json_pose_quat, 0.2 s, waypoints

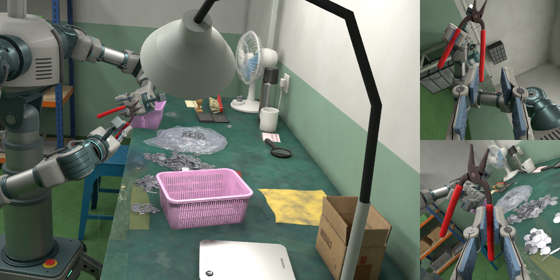R 400 -191 233, 22 97 10, 82 -13 -56, 8. L 358 -66 261, -4 -97 24, -38 24 89, 30. Camera 743 -1321 643, -9 94 -34, 99 12 8
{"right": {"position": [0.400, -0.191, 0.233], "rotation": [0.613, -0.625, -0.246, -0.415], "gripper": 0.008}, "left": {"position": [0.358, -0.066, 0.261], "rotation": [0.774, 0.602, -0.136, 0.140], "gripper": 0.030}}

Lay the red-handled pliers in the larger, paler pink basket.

{"right": {"position": [0.422, -0.192, 0.228], "rotation": [0.567, -0.675, -0.262, -0.394], "gripper": 0.000}, "left": {"position": [0.359, -0.052, 0.257], "rotation": [0.775, 0.601, -0.137, 0.139]}}
